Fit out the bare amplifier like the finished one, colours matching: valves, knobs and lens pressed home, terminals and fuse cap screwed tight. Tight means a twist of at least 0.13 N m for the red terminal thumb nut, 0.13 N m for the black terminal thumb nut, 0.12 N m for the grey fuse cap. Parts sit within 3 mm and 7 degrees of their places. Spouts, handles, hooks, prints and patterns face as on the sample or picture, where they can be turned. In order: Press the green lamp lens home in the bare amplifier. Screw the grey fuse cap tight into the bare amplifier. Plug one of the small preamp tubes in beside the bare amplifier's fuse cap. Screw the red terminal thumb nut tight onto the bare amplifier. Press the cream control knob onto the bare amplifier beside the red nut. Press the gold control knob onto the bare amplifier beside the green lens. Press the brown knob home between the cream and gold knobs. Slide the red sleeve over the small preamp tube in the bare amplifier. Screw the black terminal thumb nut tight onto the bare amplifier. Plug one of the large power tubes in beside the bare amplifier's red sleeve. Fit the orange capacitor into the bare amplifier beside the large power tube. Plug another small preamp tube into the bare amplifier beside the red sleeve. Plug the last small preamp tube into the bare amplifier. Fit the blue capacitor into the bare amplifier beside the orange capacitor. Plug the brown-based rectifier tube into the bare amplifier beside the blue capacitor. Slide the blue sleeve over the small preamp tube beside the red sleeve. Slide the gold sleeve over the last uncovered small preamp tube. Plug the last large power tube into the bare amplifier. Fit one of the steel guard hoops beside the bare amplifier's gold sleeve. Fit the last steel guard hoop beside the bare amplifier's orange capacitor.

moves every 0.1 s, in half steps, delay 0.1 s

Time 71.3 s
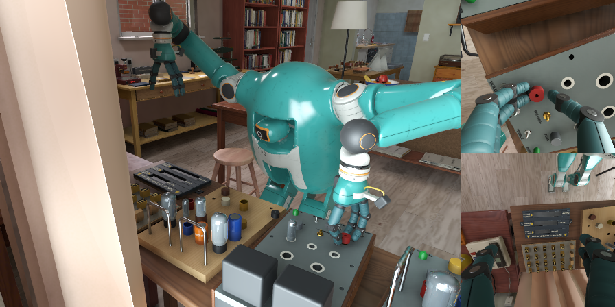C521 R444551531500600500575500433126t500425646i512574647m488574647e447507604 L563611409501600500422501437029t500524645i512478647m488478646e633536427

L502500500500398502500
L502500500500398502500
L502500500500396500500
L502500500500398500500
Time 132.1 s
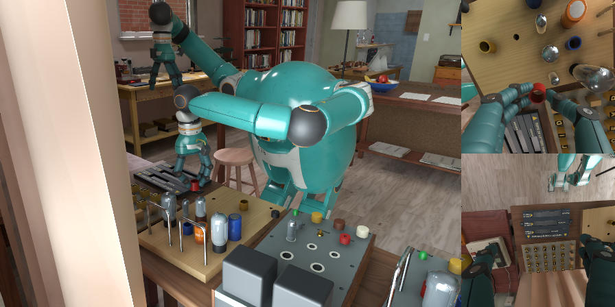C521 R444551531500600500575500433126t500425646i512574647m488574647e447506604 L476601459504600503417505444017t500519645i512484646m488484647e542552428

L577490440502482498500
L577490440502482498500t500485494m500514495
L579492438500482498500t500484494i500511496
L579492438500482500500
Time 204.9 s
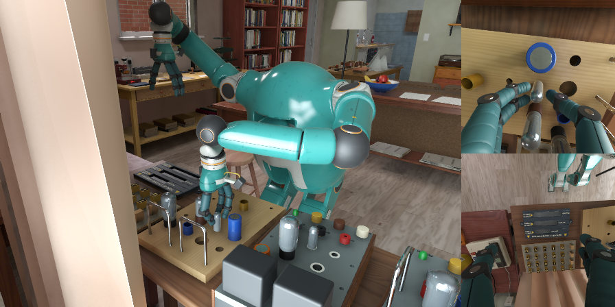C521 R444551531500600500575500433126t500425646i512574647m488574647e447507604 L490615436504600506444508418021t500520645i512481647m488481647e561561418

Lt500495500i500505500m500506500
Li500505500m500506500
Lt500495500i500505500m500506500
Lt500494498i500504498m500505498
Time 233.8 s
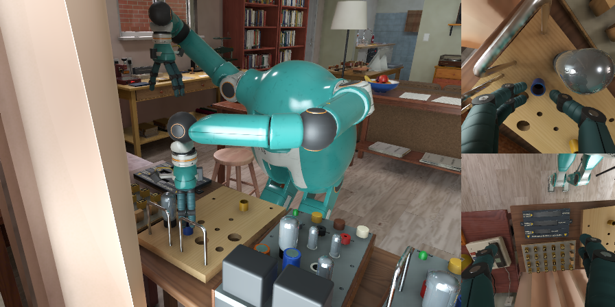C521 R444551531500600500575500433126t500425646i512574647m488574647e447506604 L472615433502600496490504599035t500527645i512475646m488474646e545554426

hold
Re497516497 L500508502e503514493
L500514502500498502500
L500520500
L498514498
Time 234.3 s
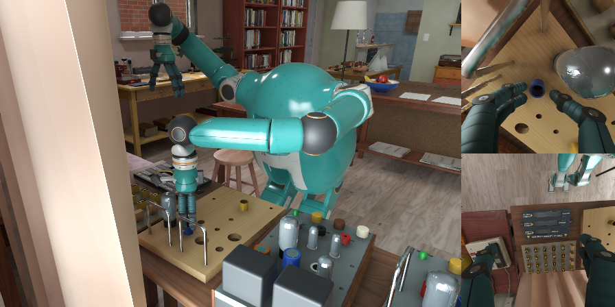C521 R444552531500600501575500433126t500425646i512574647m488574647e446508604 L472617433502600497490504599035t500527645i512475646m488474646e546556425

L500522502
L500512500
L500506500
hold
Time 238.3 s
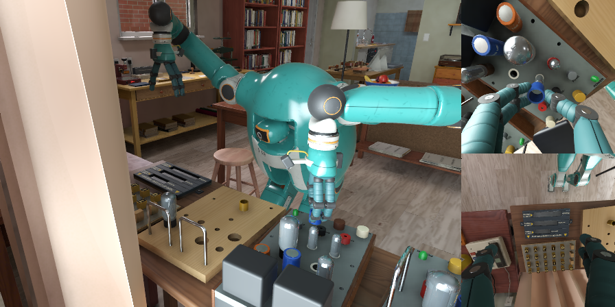C521 R444551531500600500575500433126t500425646i512574647m488574647e447508604 L545595406500600495499505600017t500516645i512482646m488483646e619539419

hold
hold
L498508500
L498516502
L501522504
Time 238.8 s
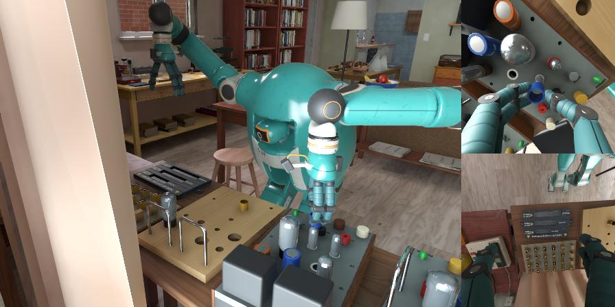C521 R444551531500600500575500433126t500425646i512574647m488574647e447508604 L545596406500600495499505600017t500516645i512482646m488483646e619539419

L500524502
L500528500
L500530500
L500528500
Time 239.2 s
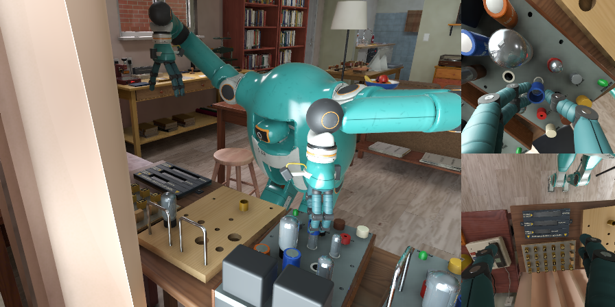C521 R444551531500600500575500433126t500425646i512574647m488574647e447508604 L545603406501600495499505600017t500516645i512482646m488483646e619541419

L498528500
L500526500
L500524500
L500518500
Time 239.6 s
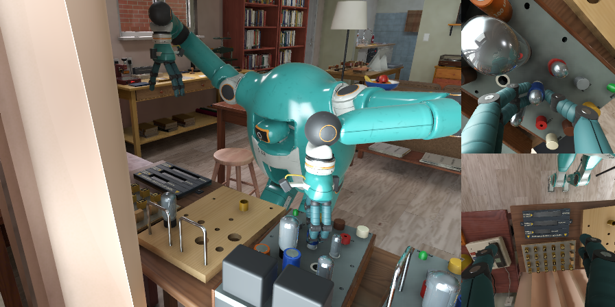C521 R444551531500600500575500433126t500425646i512574647m488574647e447508604 L545608406501600495499505600017t500516645i512482646m488483646e618543418

L500512500
hold
hold
hold
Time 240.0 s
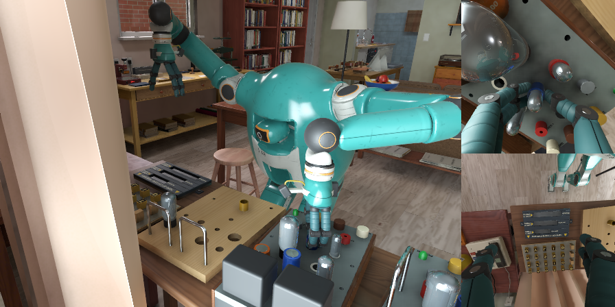C521 R444551531500600500575500433126t500425646i512574647m488574647e447508604 L545611406501600495499505600017t500517645i512482646m488483646e618544418

Lt500493497i500506498m500506498
L500502500t500499500i500501500m500501500
Lt500502500i500498500m500499500
L500502500t500502500i500497500m500497500
Lt500503500i500496500m500496500
L500500500t500507500i500494500m500493500
L500488500
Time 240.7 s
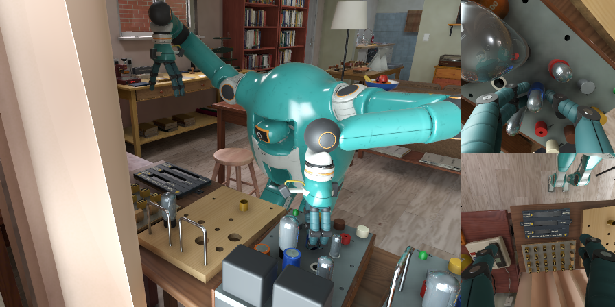C521 R444551531500600500575500433126t500425646i512574647m488574647e447508604 L545611406501600495499505600024t500520645i512478646m488480646e618544418

L500474500i500497500
L500450500
L497430507t500501500
L479436533
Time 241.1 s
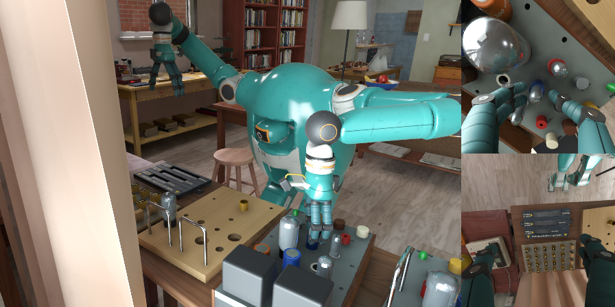C521 R444551531500600500575500433126t500425646i512574647m488574647e447508604 L544605406500600495499505600034t500525645i512475646m488475646e619542419

L460458562502498500500e463488490
L448492581502496500500
L445518586500496500500
L443530588500496500500
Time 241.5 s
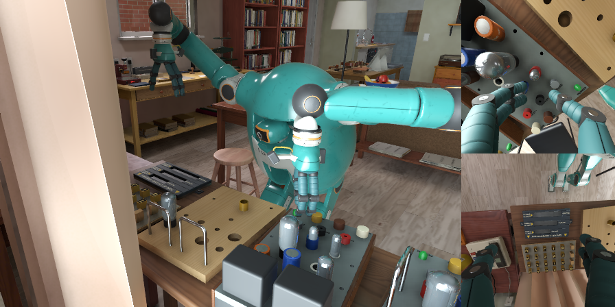C521 R444551531500600500575500433126t500425646i512574647m488574647e447508604 L537596418500600496497504600034t500526645i512475646m488475646e612540417

L443532588502496500500
L443534588502496500500
L443534588502496502500e412524492
L443534588502496502500e408520499
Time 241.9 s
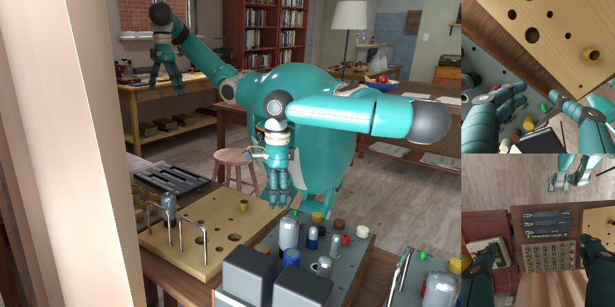C521 R444551531500600500575500433126t500425646i512574647m488574647e447508604 L525603438501600496494504600034t500526645i512475646m488475646e594546413

L445532586500496500500
L451532578500496500500
L459532566
L472524543500498502500
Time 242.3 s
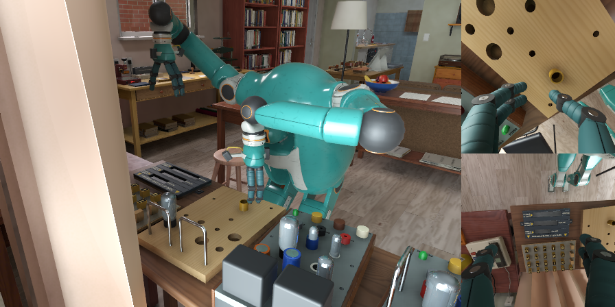C521 R444551531500600500575500433126t500425646i512574647m488574647e447508604 L512611458502600496491504600034t500526645i512475646m488475646e569552415

L484518522
L494512510
hold
hold
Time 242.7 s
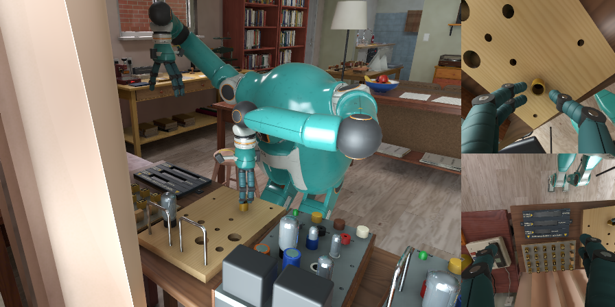C521 R444551531500600500575500433126t500425646i512574647m488574647e447508604 L509614463501600496490504599034t500526645i512475646m488475646e565554416

hold
L500506498
L500514498502498500500
L500520500
L500522500
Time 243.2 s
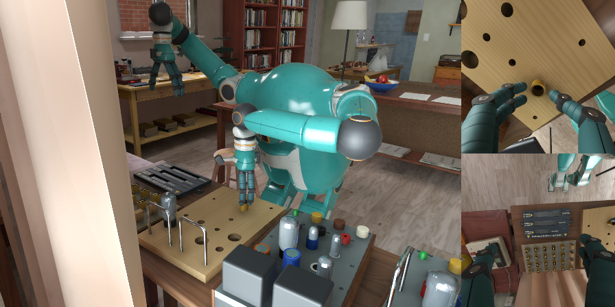C521 R444551531500600500575500433126t500425646i512574647m488574647e447508604 L509616463501600497490503599034t500526645i512475646m488475646e566555416

L500518500
L500510500
L500504500
hold
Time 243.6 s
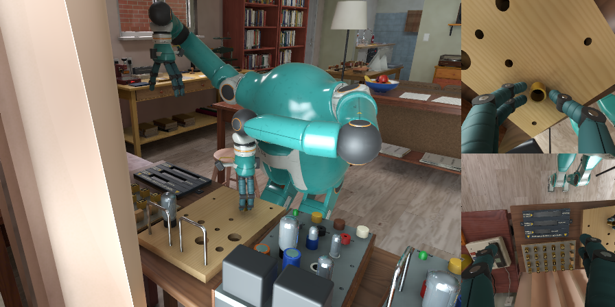C521 R444551531500600500575500433126t500425646i512574647m488574647e447508604 L509619463501600497489503599034t500526645i512475646m488475646e566557416

hold
L500502502t500496500i500504500m500504500
hold
hold
Lt500496500i500504500m500504500
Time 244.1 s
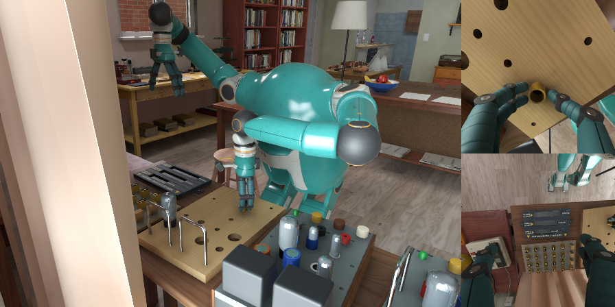C521 R444551531500600500575500433126t500425646i512574647m488574647e447508604 L509620463501600497490503599027t500522645i512478646m488478646e566558416

Lt500496501i500504501m500504501
hold
Lt500496500i500504500m500504500
Lt500500499i500506500m500506500
Lt500497499i500503499m500503499
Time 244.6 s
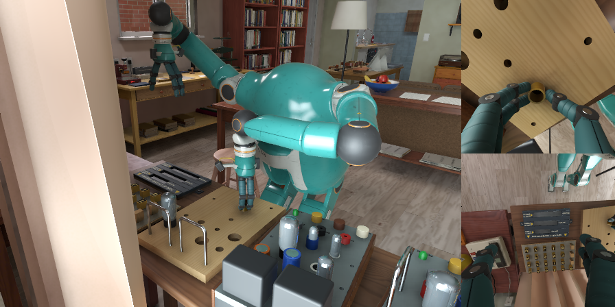C521 R444551531500600500575500433126t500425646i512574647m488574647e447508604 L509620463501600497490503599021t500519646i512481647m488482647e566558416

Lt500490496i500507497m500507497
Lt500482494i500510496m500510496
L500498500t500481492i500512495m500512495
L502490500
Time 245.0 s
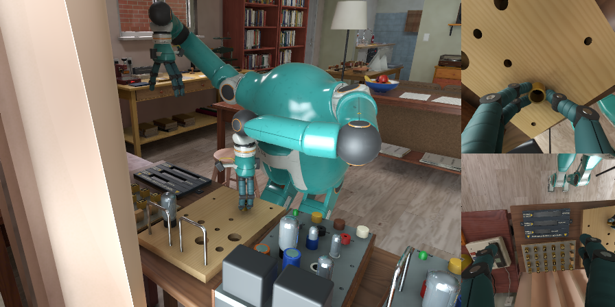C521 R444551531500600500575500433126t500425646i512574647m488574647e447508604 L509620463501600497490503599017t500517645i512483646m488484646e566558416

L505478495t500484493i500513495
L516466478
L528458459500498500500
L543460442
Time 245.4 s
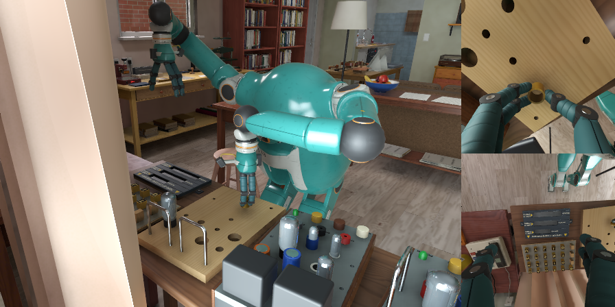C521 R444551531500600500575500433126t500425646i512574647m488574647e447508604 L511615461501600497489503599017t500517645i512482646m488484646e569555415

L552466429500498500500e591466487
L557470422e597466493
L557472422498496498500e594472498
L557472422e591474505
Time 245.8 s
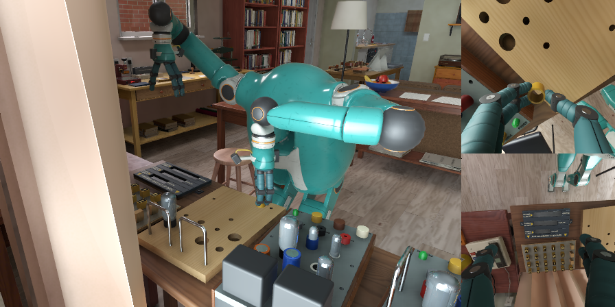C521 R444551531500600500575500433126t500425646i512574647m488574647e447508604 L521607446501600497488503599017t500517645i512482646m488484646e587548413

L557470424500498500500e585476513
L557468422500498500500e581472517
L557474424500496498500e570476520
L555472423
